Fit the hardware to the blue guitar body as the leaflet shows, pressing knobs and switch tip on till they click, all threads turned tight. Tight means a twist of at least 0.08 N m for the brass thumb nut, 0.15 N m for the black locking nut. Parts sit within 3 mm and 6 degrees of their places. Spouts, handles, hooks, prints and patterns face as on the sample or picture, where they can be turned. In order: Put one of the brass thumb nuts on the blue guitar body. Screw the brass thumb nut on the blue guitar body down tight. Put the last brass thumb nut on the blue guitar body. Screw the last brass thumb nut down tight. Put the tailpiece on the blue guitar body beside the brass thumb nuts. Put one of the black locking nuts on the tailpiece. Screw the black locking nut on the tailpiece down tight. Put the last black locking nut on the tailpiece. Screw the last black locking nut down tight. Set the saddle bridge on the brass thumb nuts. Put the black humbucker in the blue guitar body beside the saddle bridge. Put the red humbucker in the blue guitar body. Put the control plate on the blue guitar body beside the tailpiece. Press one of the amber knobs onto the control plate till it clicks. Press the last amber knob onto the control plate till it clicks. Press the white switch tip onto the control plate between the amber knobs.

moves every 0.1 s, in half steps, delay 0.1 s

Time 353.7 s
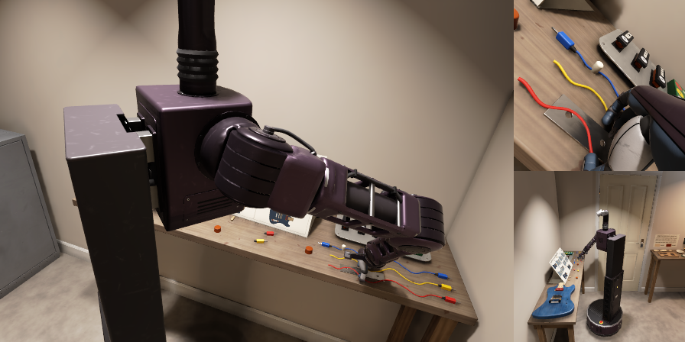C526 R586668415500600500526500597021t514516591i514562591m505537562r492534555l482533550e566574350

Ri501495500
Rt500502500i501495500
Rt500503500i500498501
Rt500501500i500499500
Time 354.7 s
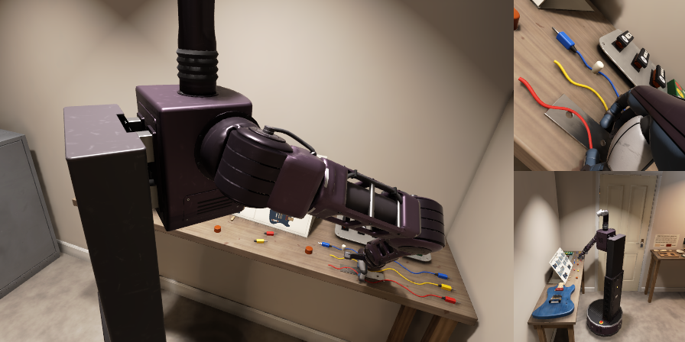C526 R585668414500600500526500597017t514519591i514559591m505537558r492534552l482533547e566574350

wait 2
R499496508
R503490519
R509482536
R515468547t500505498i501494498m500500499r500501499
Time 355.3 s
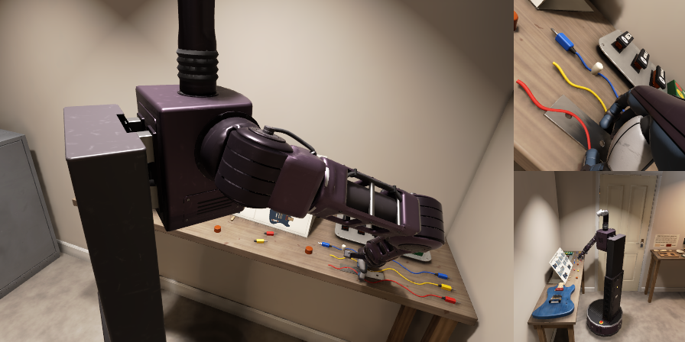C526 R586667416500600500526500597017t514518591i514558592m505537557r492534551l482534546e567572355

R511436540t500506498i501493497m500500498r500501498l500500499
R506404522t500507498i501492497
R500386504i501491497m500500498r500501498l500500498
R496380498e524422449
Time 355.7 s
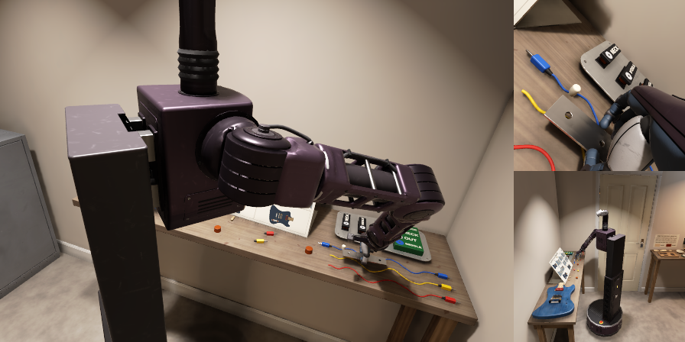C526 R588654423500600500526500597017t514519591i514558592m505537555r492535549l482534545e570558357

R494382500500502500500t500508497m500501498r500501498l500501499e519440441
R487388501500504500500e513450438
R465416496497516501500e508478445
R445446492497528501500e504506450
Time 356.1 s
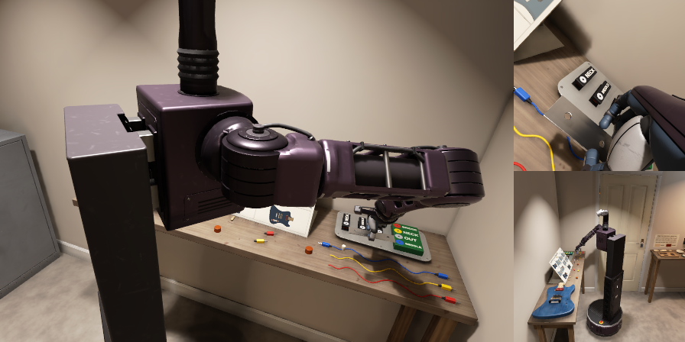C526 R588632423500600500528500596017t514518591i514558592m505538553r492536547l482535543e572548346

R435474490500538500500e501530457
R435488490501542498500e499534478
R435498490501542498500e497536492
R432498491500542500500e496534505
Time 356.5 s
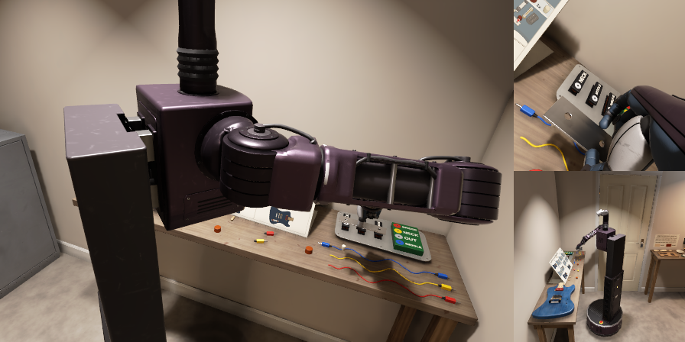C526 R576627421500600499551500586017t514519591i514558592m505538553r492536547l482535543e572554340

R432500491502542501500e495530517
R431500488500542500500e495524526
R431500488500542500500e495512542
R437500491500542500500e496496557
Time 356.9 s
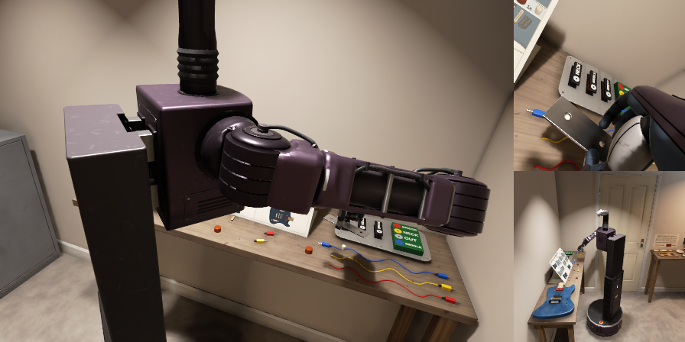C526 R564627419500600500571500570017t514519591i514558592m505538553r492536547l482535543e571559343

R457500495499552502500e492468581
R478500500497564501500e483426612
R496498500498572499500e474404624
R502498501499574497500
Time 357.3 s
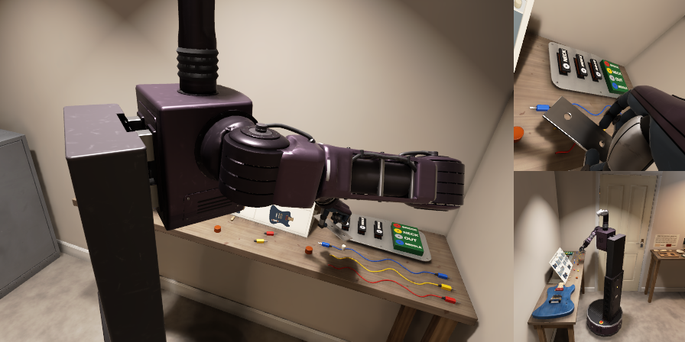C526 R555627417499600500591501542017t514519591i514558592m505538553r492536547l482535543e570553358

R502498501500574500500e454436598
R500498500499570502500e456452579
R498498499500546500500
R498496499498522499500
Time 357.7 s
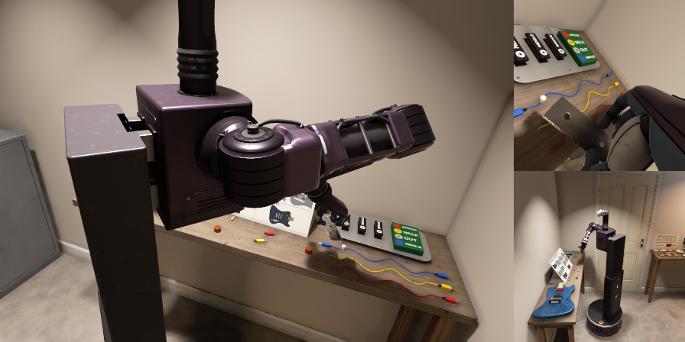C526 R556627418500600500600500490017t514519591i514558592m505538553r492536547l482535543e561539379

R498498499
hold
hold
hold
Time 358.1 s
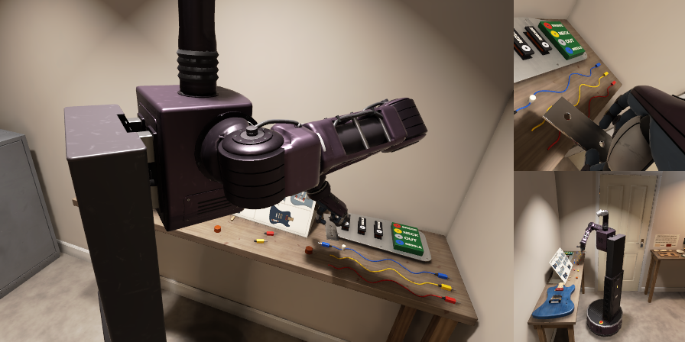C526 R556627418500600500599500485017t514519591i514558592m505538553r492536547l482535543e561539379

hold
B500501504
B499503510
B499506519
B498509527
B498512534
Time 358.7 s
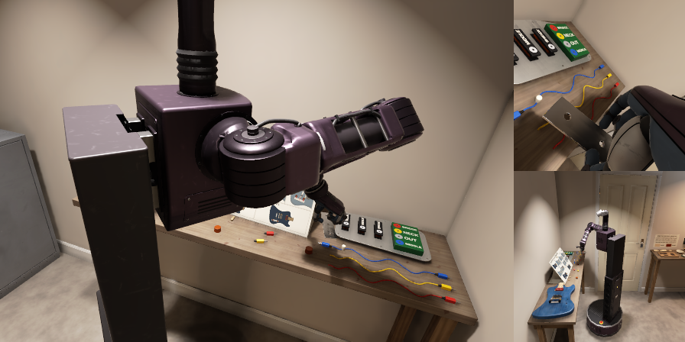C526 R553627422500600500599500489017t514519591i514558592m505538553r492536547l482535543e559539386

B497514541
B497516548
B496518555
B495520561
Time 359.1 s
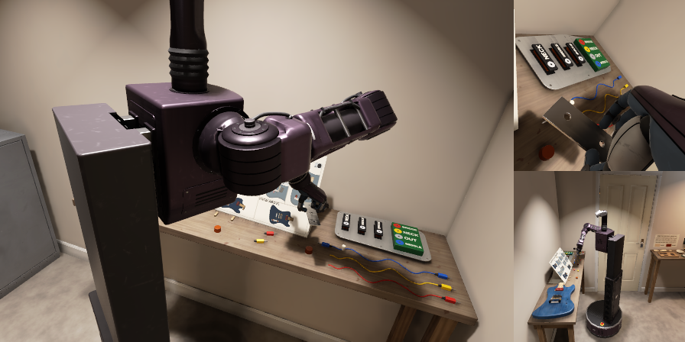C526 R541627438500600500600500502017t514519591i514558592m505538553r492536547l482535543e551539404

B494522567
B494523572
B494524575
B494526579
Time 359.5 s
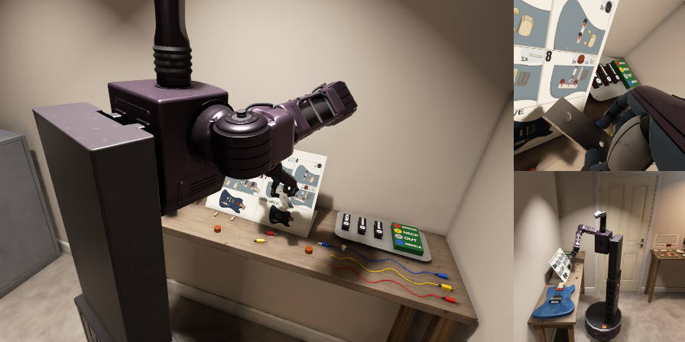C526 R522627456500600500598500518017t514519591i514558592m505538553r492536547l482535543e539539422

B493527583
B493528585
B493528587
B493528588
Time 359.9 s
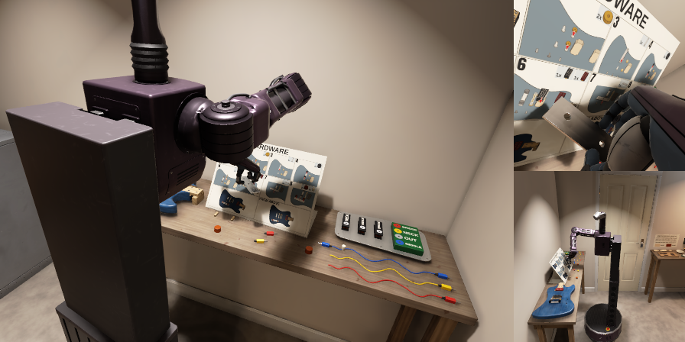C526 R486627478500600500590500544017t514519591i514558592m505538553r492536547l482535543e508539452

B492529589
B492529587
B492528586
B493527585
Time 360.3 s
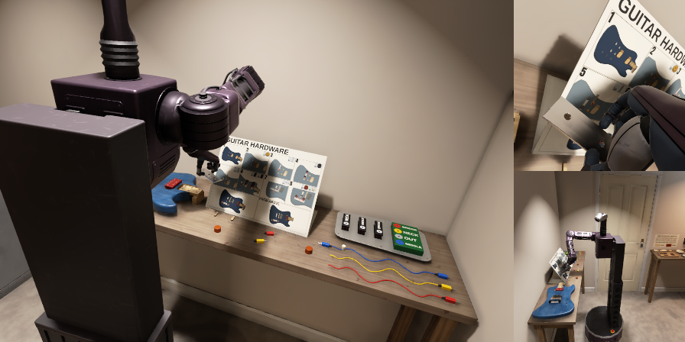C526 R453627488500600500578500562017t514519591i514558592m505538553r492536547l482535543e484539466

B493527583
B494525578
B494524575
B494523570
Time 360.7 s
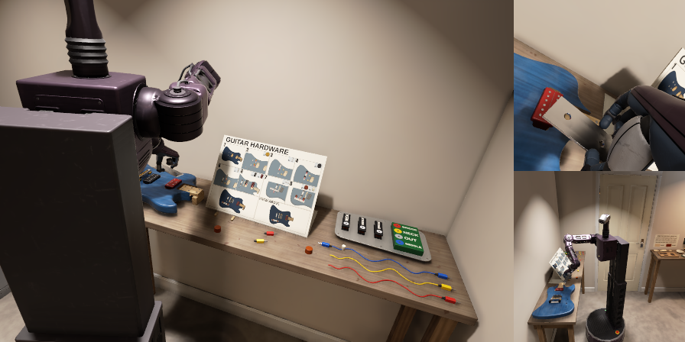C526 R415627491501600500561500579017t514519591i514558592m505538553r492536547l482535543e451539477

B495521565
B496519559
B496517552
B496515546
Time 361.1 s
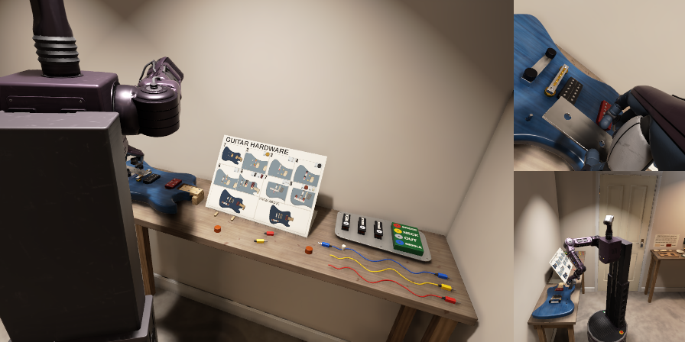C526 R385627486501600500545500589017t514519591i514558592m505538553r492536547l482535543e424539480

B497513539
B498511532
B499508524
B499505517
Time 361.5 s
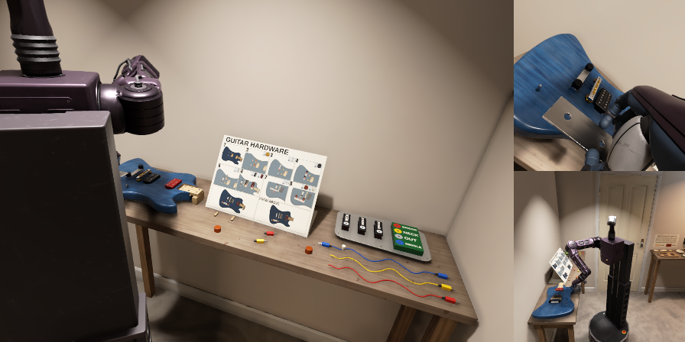C526 R367627480501600500533500594017t514519591i514558592m505538553r492536547l482535543e404539478

B500503509
hold
hold
R500498504
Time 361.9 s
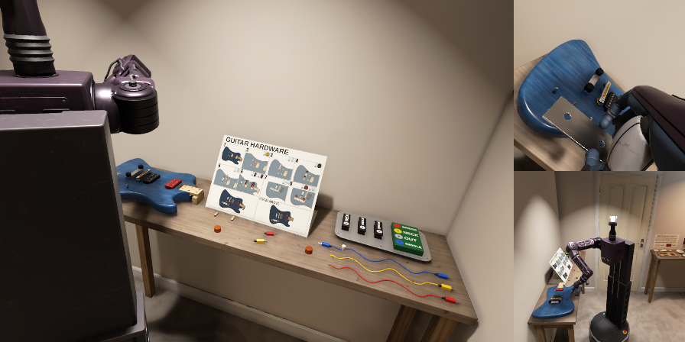C526 R363627479500600500531500595017t514519591i514558592m505538553r492536547l482535543e402539478

R498498530
R497498559
R496498587e527496509
R495502598e523500508
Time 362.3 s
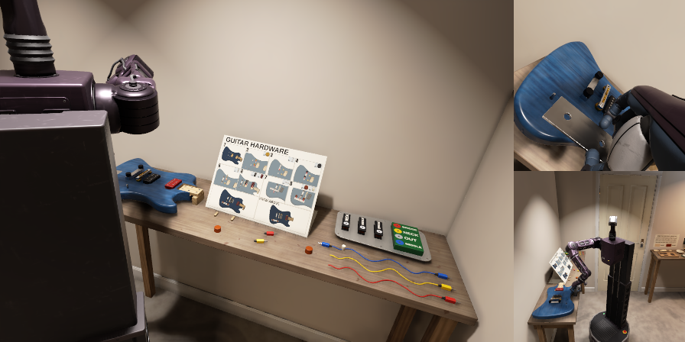C526 R363627487500600500531500595017t514519591i514558592m505538553r492536547l482535543e405539479

R494518595e515518506
R496540576e510548507
R497558544i502491496m500500499l500500499
R499564517e508572501
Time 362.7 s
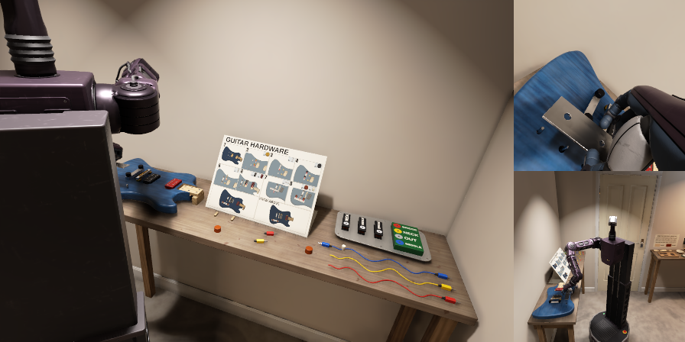C526 R363630503501600500531500595017t514519591i514558592m505538553r492536547l482535543e407543480

R498544499e504554500
R500518496
hold
hold
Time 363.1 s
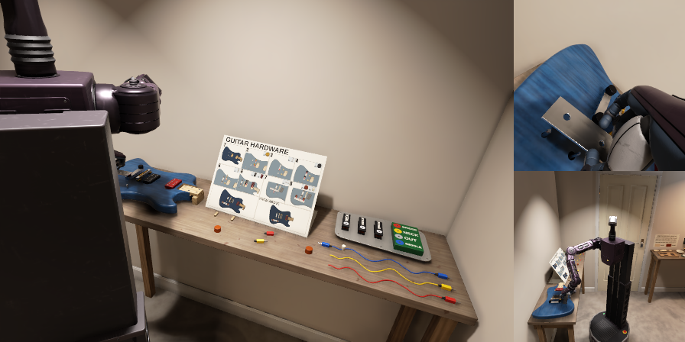C526 R363639506500600500531500595017t514519591i515558592m505538552r492536547l482535543e408553480

hold
R499518497499502502500
R498536495499504502500
R498544495
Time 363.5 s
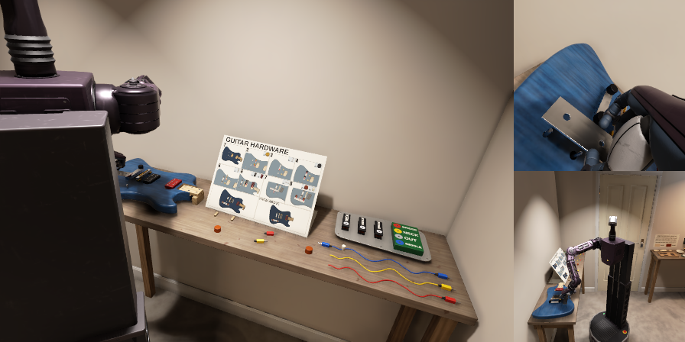C526 R363643505500600500532501595017t514519591i515558592m505538552r492536547l482535543e408556480

R497536497e499542493
R499522497e506534496
R502512496
hold
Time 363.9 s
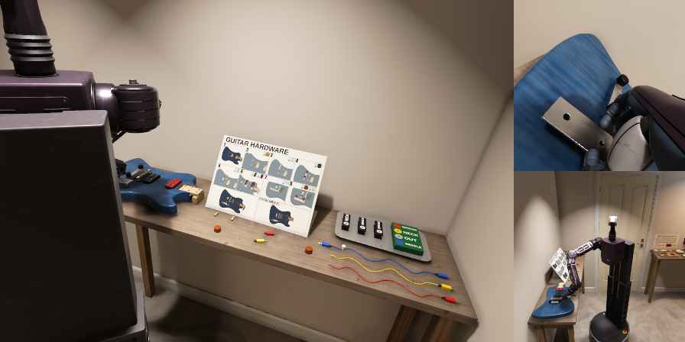C526 R362648505500600500533501594017t514519591i515558592m505538552r492536547l482535543e408562479

R499500497
hold
hold
hold
R501500498
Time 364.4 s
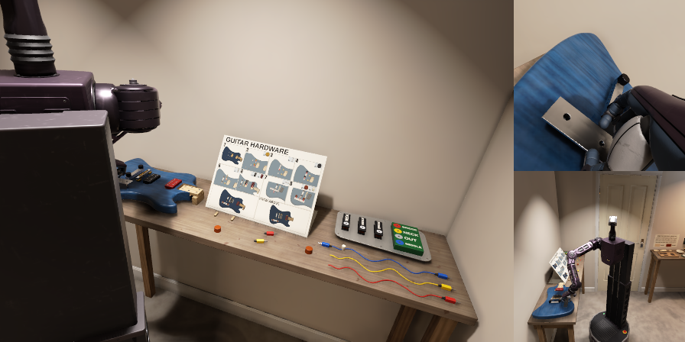C526 R362648505500600500533500594017t514519591i515558592m505538552r492536547l482535543e408562479

R502502496
R502504496
R499504497
R499506497
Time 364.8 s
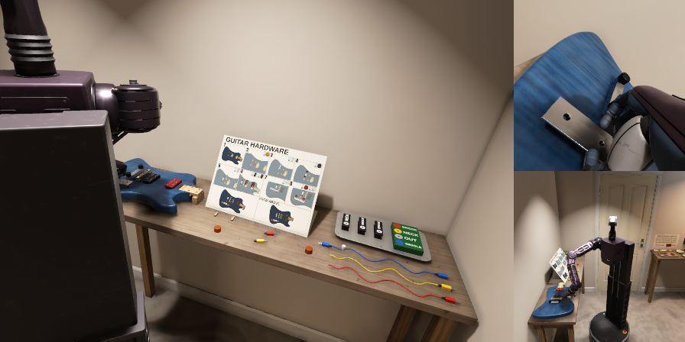C526 R363649505500600500533500594017t514519591i515558592m505538552r492536547l482535543e408563479

R499506497
Rt501507498
hold
R499498497
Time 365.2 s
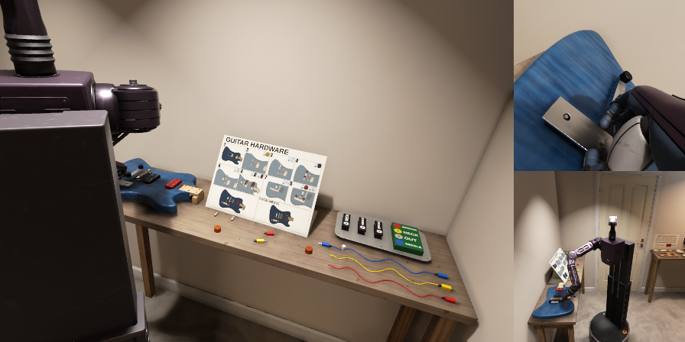C526 R363650505500600500533500594017t514518592i515558592m505538552r492536547l482535543e408564478

hold
hold
R499508497
R499516497
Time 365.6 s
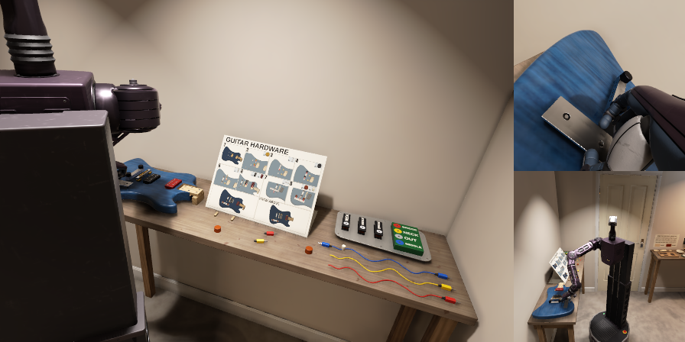C526 R362651505499600500533500594017t514518592i515558592m505538552r492536547l482535543e407564478

R499520497
R499516497
R499510497
hold
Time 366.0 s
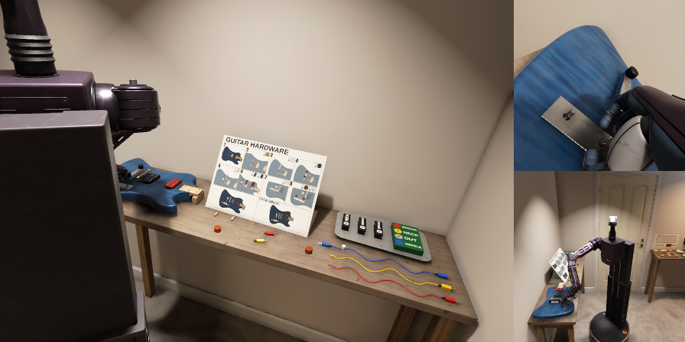C526 R362654505500600500533501594017t514518592i515558592m505538552r492536547l482535543e407566477

hold
R499500497t500506498i500494497
Rt500502499i500498499
Rt500499500i500501500
Rt500496500i500503500
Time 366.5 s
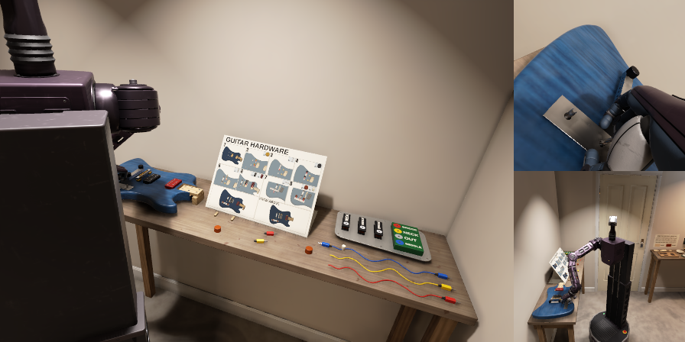C526 R362654505499600500533501594017t514518592i514558592m505538552r492536547l482535543e407567477

Rt500494500i500505500
Rt499496500i499506500m500499504r500498502l500499503
Rt499499499m500498506r500499503
Rm500499506r500498506l501499505
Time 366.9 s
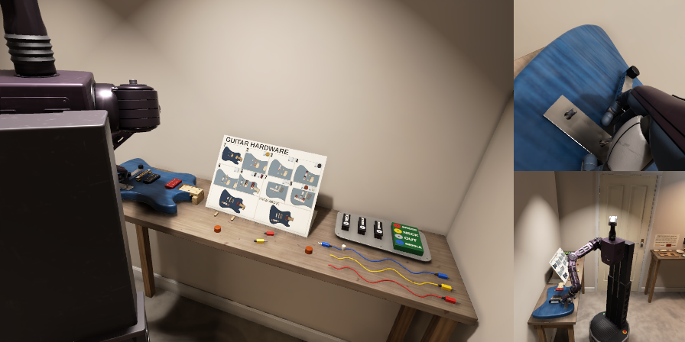C526 R362655505500600500533500594024t513513591i514564592m505537555r492535549l481534545e407567477

R499496497m500499504r500500504l501499502
R499486497m500499504r500500502l500500501
R501472498m500500505r500500502l500500501
R500450500m500501504l500500502
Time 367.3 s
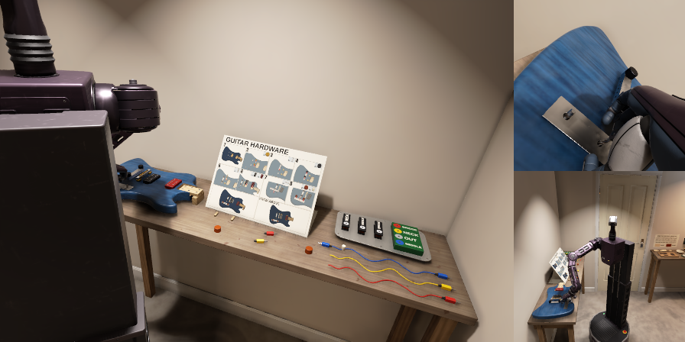C526 R362652505500600500533500594024t513514591i514565592m505535561r492535553l482533547e407565478

R499436497
R499430497m500501500r500500502
R500436496l500500501
R499458497
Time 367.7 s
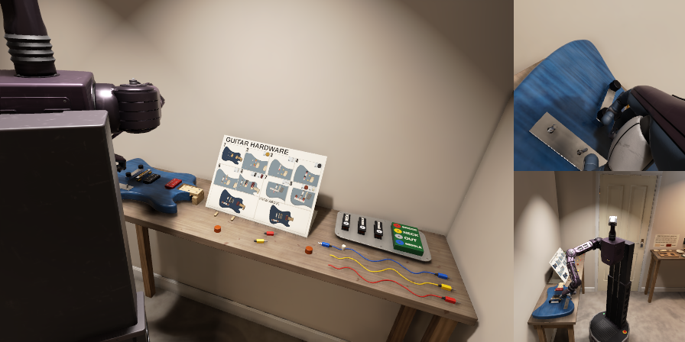C526 R362639505499600500533500594024t513514591i514565592m505537562r492534555l482533549e411557481

hold
hold
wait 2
Rr500499500
Rt501499503i500503504m500500504
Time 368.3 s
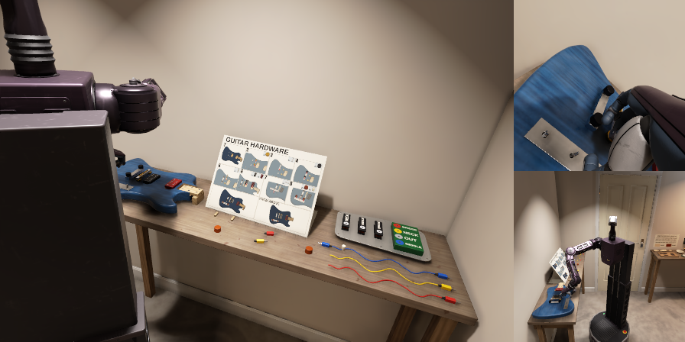C526 R362637505500600500533500594024t513514591i514565592m505537562r492534556l482533550e411556481

Rt501493510i501511511m499504519
Rt502484513i503519512m499523537
Rt501479509i504519507m500544537
Rt499484503i505509502m501547522
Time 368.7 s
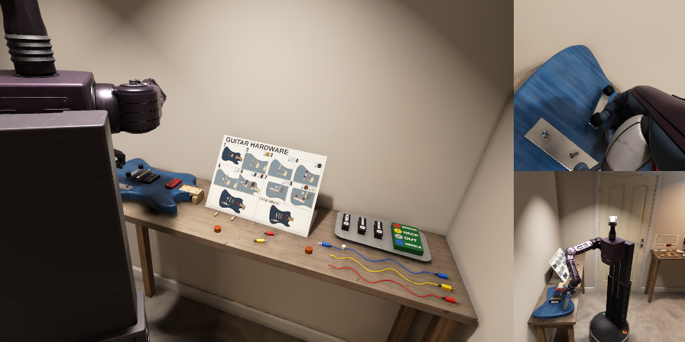C526 R362638505500600500533500594059t515499604i516584605m504556599r492533556l482533550e411556481

Ri504505500m501530506
Rt498496499m501515500
hold
hold
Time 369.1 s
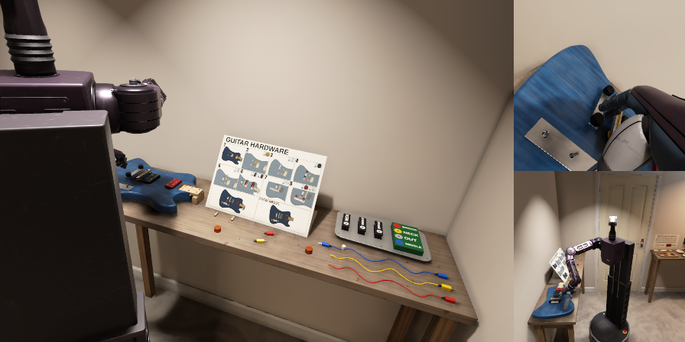C526 R362638505500600500533500594081t513490603i520589604m505589605r492533556l482533550e411556481

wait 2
R510498487t500509502i500495501m500494500
R519498475t500517501i500488501m500488500
R532498461t500516501i500487501m500488500e513476505
R538498451t500511500i500489500m500488500e505470504
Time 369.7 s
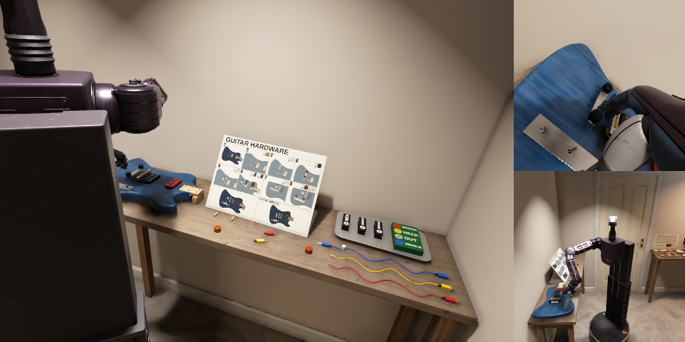C526 R365637502499600500533500594067t513501605i520580606m505581605r492533556l482533550e413554482

R546498443t500513500i500489500m500488500e503462503
R551500437t500509500i500489500m500488500e507472503
R552500439t500507500i500490500m500490500e512484503
R544500447t500503500i500495500m500495500
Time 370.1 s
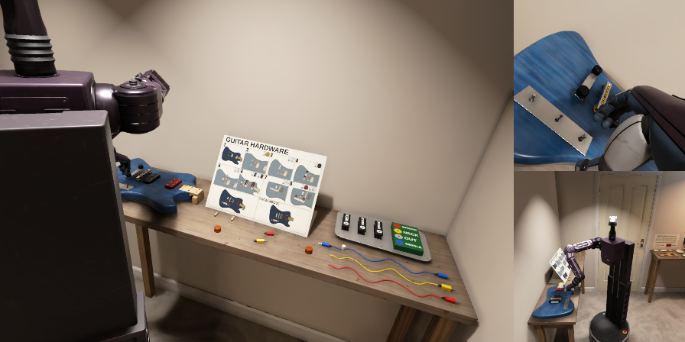C526 R374637491499600500533500594040t513514605i520567606m505567605r492533556l482533550e415548482

R525500467i500499500m500499500
R508500486t501507499i500497499m500497499r500501499l501500499
Rt500501500i500498500m500498500r499500500l501500500
Rt500499500i500499500m500499500
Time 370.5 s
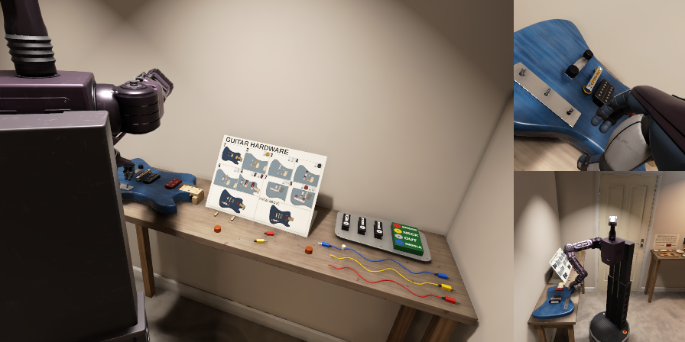C526 R379637486499600500533500594033t513517604i520563605m505563605r492534555l482533549e417548483

hold
B500500498
Rl500500501 B500500491
B499500480
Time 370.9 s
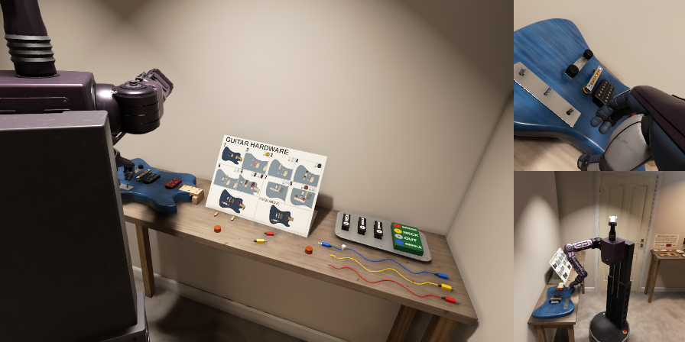C526 R379637486500600500534500594033t513517604i520562605m505562605r491533556l482533550e418548482

B499500468
B498500457
B498500447
B498500439
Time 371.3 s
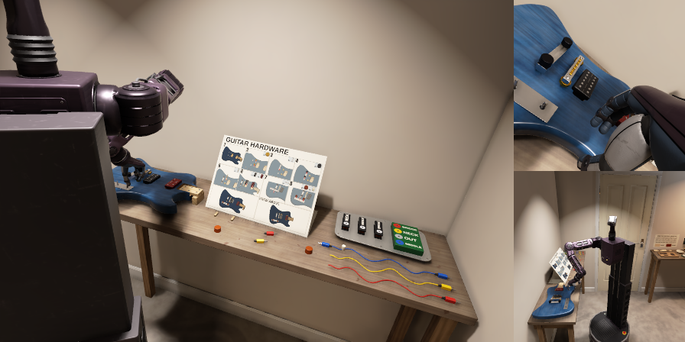C526 R390638487500600500542500591033t513516604i520562605m505562605r491533556l482533550e426548480

B498500432
B498500426
B497500420
B497500417
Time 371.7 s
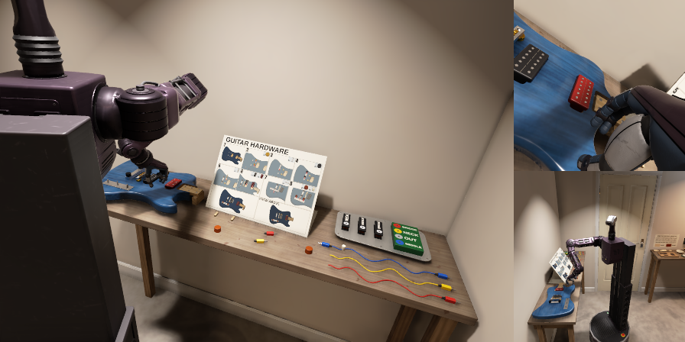C526 R416638485499600500562500579033t513516604i520562605m505562605r491533556l482533550e451548469

B497500416
B498501417
B498501418
B497500421
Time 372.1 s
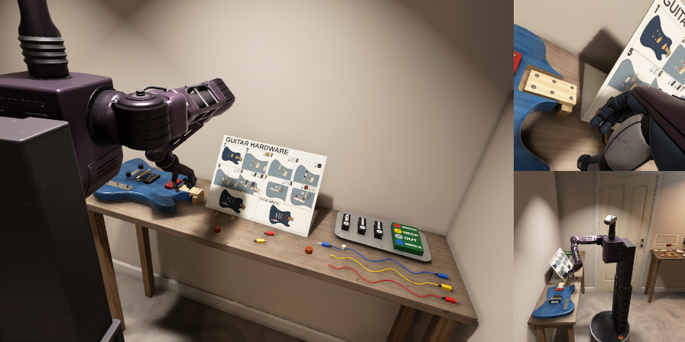C526 R439637478499600500577501564033t513516604i520562605m505562605r491533556l482533550e467548457

B497500426
B498500432
B498500440
B498500450
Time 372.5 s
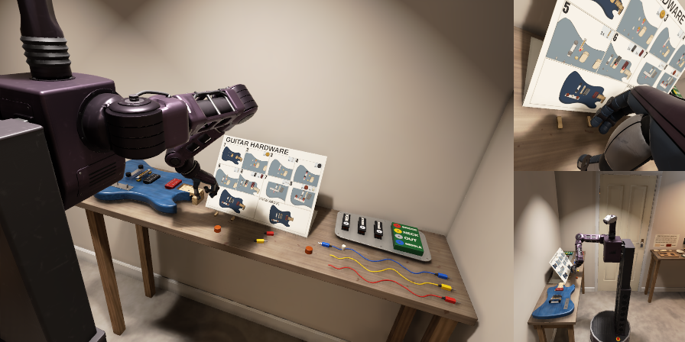C526 R461637465499600500589500545033t513516604i520562605m505562605r491533556l482533550e486548436

B499500459
B500500470
B500500481
hold
